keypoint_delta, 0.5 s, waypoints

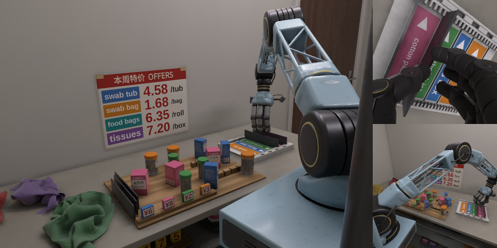R 356 402 1281, -8 95 -32, -49 -31 -82, 18, tips 0 -19 176, 30 3 175, 0 23 178, -30 14 178. Camera 499, -1 28 96, 100 4 0

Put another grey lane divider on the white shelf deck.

R397458437516499497495511530t500499500i500515503m500494500r500503500
